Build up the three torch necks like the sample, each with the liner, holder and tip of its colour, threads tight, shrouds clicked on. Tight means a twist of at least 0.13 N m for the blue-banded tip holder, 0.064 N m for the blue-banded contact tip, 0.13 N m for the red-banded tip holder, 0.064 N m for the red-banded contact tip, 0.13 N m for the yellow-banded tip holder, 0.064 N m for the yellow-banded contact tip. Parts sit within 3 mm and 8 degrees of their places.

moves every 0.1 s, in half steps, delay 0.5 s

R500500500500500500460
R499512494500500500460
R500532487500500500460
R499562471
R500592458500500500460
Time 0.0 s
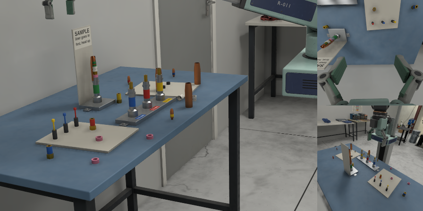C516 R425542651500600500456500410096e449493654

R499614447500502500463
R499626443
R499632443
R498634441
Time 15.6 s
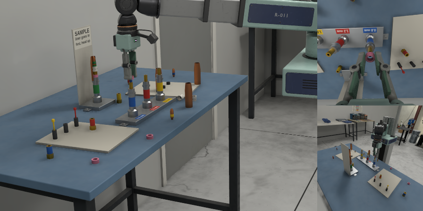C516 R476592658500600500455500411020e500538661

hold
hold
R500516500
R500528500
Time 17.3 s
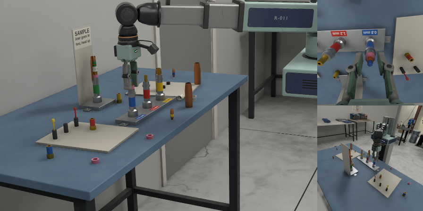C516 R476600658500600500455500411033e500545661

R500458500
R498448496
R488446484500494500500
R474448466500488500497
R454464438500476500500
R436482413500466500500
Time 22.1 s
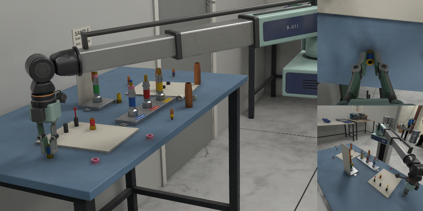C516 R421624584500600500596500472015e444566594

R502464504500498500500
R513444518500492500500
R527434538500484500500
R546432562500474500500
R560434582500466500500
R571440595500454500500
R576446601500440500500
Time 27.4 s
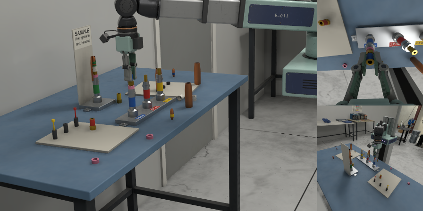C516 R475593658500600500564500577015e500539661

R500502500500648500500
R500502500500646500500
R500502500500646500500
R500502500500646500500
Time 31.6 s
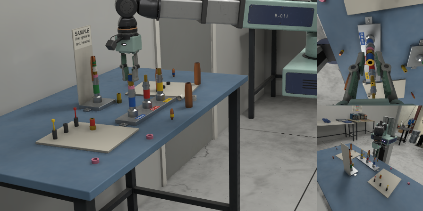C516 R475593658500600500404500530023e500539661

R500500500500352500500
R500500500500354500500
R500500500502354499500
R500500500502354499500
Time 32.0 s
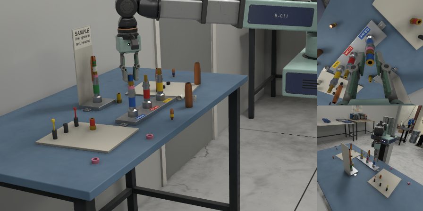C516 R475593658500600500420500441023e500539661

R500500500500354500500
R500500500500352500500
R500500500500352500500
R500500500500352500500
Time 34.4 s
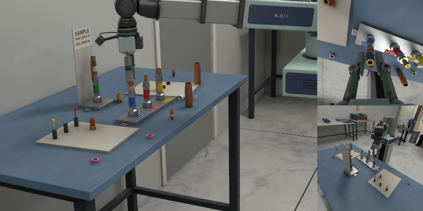C516 R475593658500600500510500599018e500539661

R500500500500568500500
R500500500500610500500
R500500500500634500500
R500500500500642500500
R500500500500646500500
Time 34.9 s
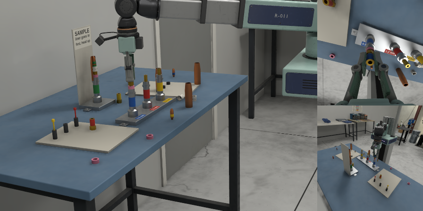C516 R475593658500600500511500599015e500539661

R500500500500646500500
R500500500500646500500
R500500500500646500500
R500500500500648500500
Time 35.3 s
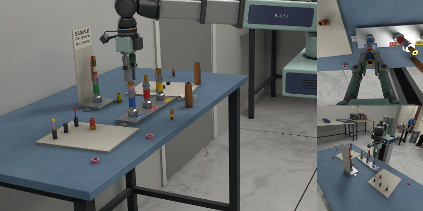C516 R475593658500600500572500570015e500539661

R500498500500648500500
R500498500500648500500
R500498500500646500500
R500498500500646500500
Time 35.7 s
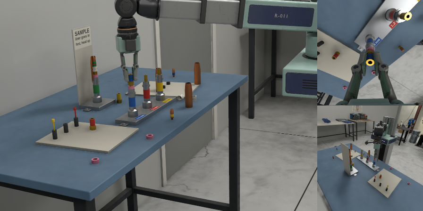C516 R475593658500600500600500505015e500539661

R500498500500646500500
R500498500500648500500
R500498500500648500500
R500498500500648500500
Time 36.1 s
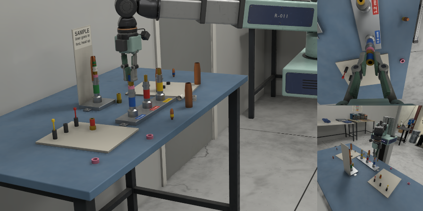C516 R475593658500600500571500429015e500539662

R500498500500646500500
R500498500500646500500
R500498500500646500500
R500498500500646500500
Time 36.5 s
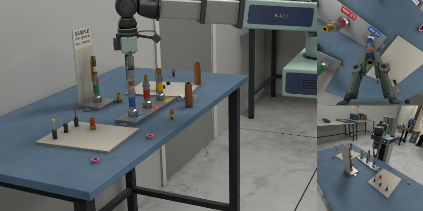C516 R475593658500600500496500400015e500539661

R500498500500646500500
R500498500500648500500
R500498500500648500500
R500498500500648500500
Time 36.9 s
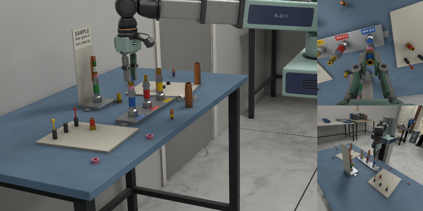C516 R475593658500600500423500436015e500539661

R500498500500646500500
R500498500500646500500
R500498500500622500500
R500498500500578500500
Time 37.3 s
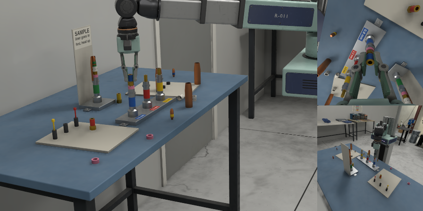C516 R475593658500600500401500513015e500539661

hold
hold
hold
hold
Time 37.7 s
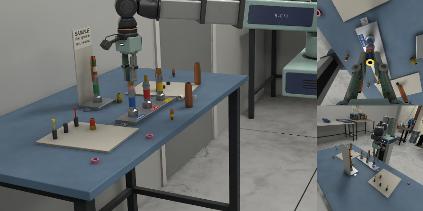C516 R475593658500600500442500582015e500539661

R500498500500500500510
R500498500500500500508
hold
hold
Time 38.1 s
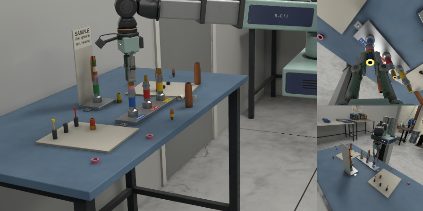C516 R475593658500600500464500593015e500539661

R500500500500494500500
R500500500500454500500
R500500500500410500500
R500500500500376500500
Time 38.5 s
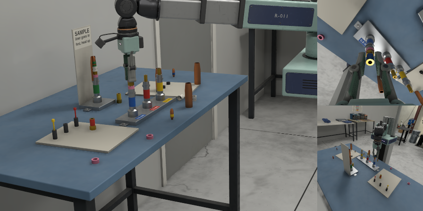C516 R475593658500600500464500593023e500539661

R500500500500360500500
R500500500500356500500
R500500500500354500500
R500500500500354500500
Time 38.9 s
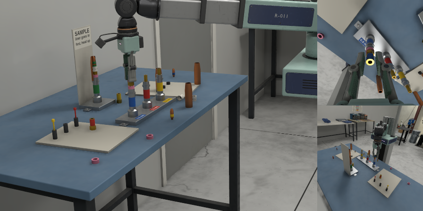C516 R475593658500600500452500588023e500539661

R500500500500354500500
R500500500500354500500
R500500500500352500500
R500500500500352500500
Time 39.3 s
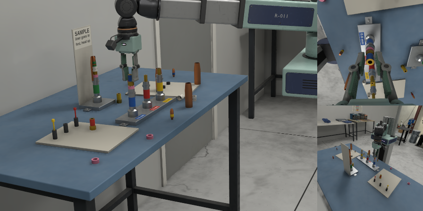C516 R475593658500600500404500529023e500539661

R500500500500352500500
R500500500502354499500
R500500500502354499500
R500500500502354499500
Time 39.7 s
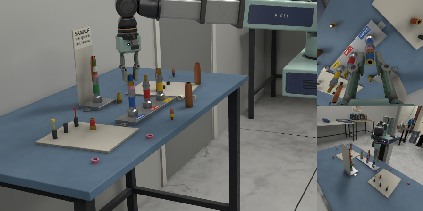C516 R475593658500600500414500450023e500539661

R500500500500354500500
R500500500500352500500
R500500500500352500500
R500500500500352500500
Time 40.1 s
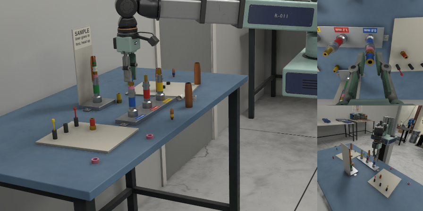C516 R475593658500600500479500402023e500539661

R500500500500354500500
R500500500500354500500
R500500500500354500500
R500500500500354500500
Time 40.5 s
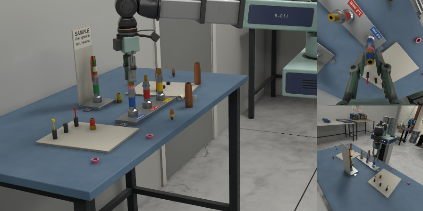C516 R475593658500600500558500419023e500539661

R500500500500354500500
R500500500500354500500
R500500500500352500500
R500500500500352500500
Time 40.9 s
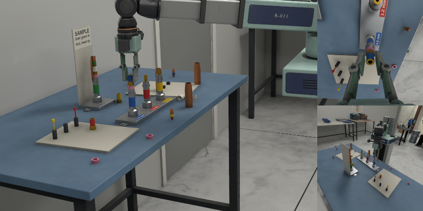C516 R475593658500600500599500488023e500539661

R500500500500360500500
R500500500500400500500
R500500500500444500500
hold
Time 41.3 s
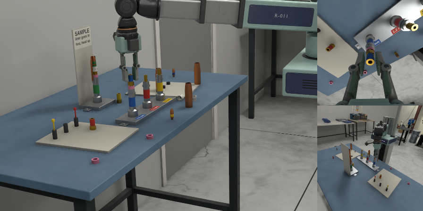C516 R475593658500600500576500565023e500539661

R500500500500494500485
hold
hold
hold
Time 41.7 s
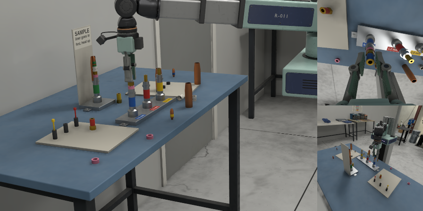C516 R475593658500600500516500599023e500539661

hold
hold
R500500500500508500500
R500500500500546500500
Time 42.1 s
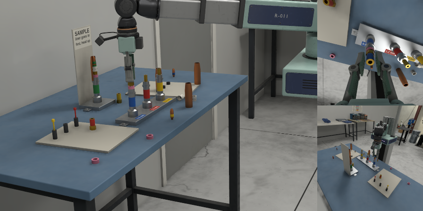C516 R475593658500600500510500599017e500539661

R500500500500590500500
R500500500500624500500
R500500500500640500500
R500498500500644500500
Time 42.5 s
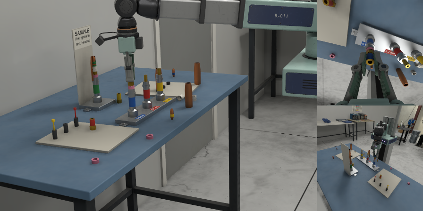C516 R475593658500600500511500599015e500539661

R500498500500646500500
R500498500500646500500
R500498500500646500500
R500498500500646500500
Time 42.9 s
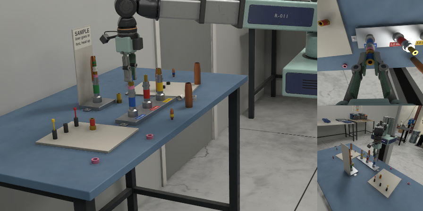C516 R475593658500600500572500570015e500539661

R500498500500646500500
R500498500500648500500
R500498500500648500500
R500498500500648500500
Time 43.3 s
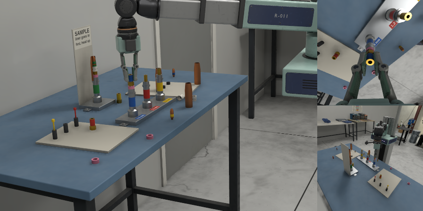C516 R475593658500600500600500505015e500539662

R500498500500646500500
R500498500500646500500
R500498500500646500500
R500498500500648500500
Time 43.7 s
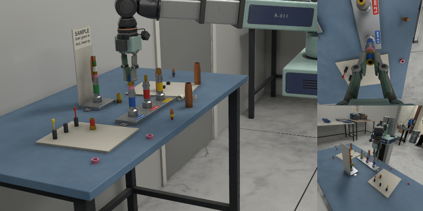C516 R475593658500600500571500429015e500539662

R500498500500648500500
R500498500500648500500
R500498500500646500500
R500498500500646500500
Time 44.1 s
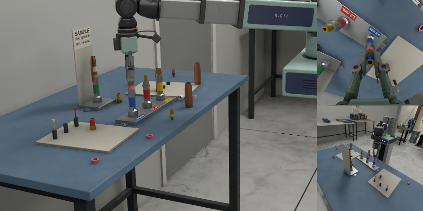C516 R475593658500600500496500400015e500539661

R500498500500646500500
R500498500500646500500
R500498500500648500500
R500498500500648500500
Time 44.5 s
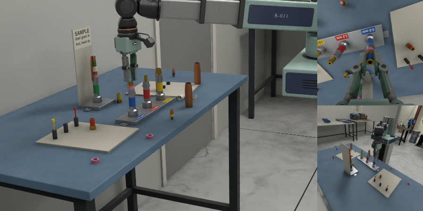C516 R475593658500600500423500436015e500539661

R500498500500648500500
R500498500500646500500
R500498500500638500500
R500498500500600500500
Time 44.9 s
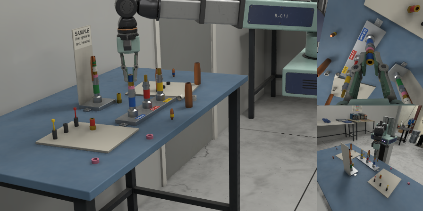C516 R475593658500600500401500513015e500539661

R500496500500556500500
hold
hold
hold
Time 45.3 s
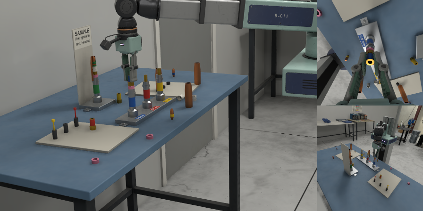C516 R475593658500600500442500581015e500539661

hold
R500496500500500500514
hold
hold
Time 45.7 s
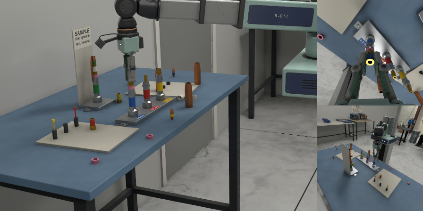C516 R475593658500600500464500593015e500539661

hold
R500502500
hold
R500502500500478500500
R500504500500438500500
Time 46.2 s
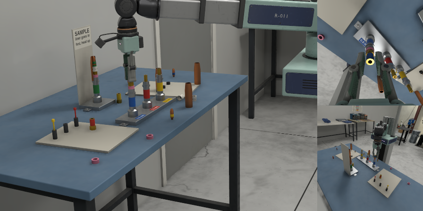C516 R475593658500600500464500593029e500539661

R500508500500400500500
R500508500500376500500
R500510500500368500500
R500508500500366500500
R500508500500364500500
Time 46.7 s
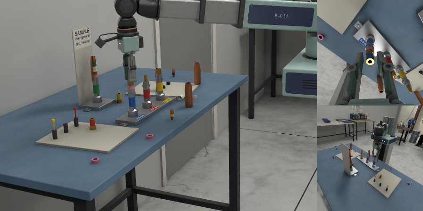C516 R475593658500600500453500588029e500539661

R500508500500364500500
R500510500500364500500
R500510500500364500500
R500508500500364500500
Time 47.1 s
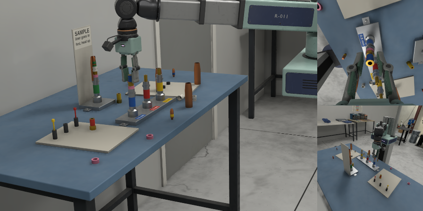C516 R475595658500600500410500545029e500541661

R500504500500364500500
R500502500500388500483
R500500500500428500500
hold
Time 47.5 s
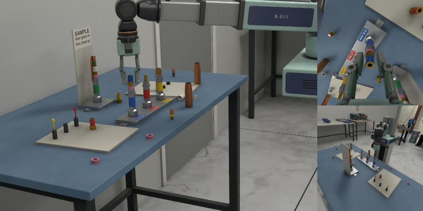C516 R475596658500600500405500470029e500542661

R500500500
hold
R500500500500500500494
hold
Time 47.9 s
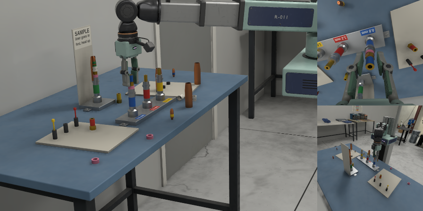C516 R475597658500600500447500415021e500542661

hold
R500500500500540500500
R500500500500578500500
R500500500500608500500
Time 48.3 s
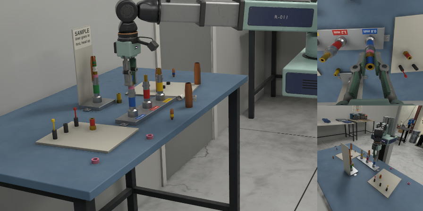C516 R475597658500600500455500411017e500542661

R500500500500620500500
R500500500500624500500
R500500500500624500500
R500500500500624500500
R500500500500622500500
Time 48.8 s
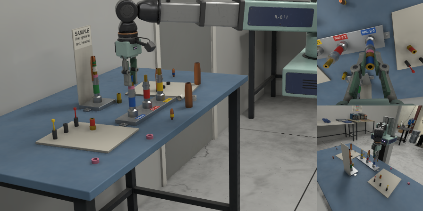C516 R475597658500600500428500430017e500542661

R500500500500614500500
R500500500500600500500
R500500500500584500500
R500500500500570500500
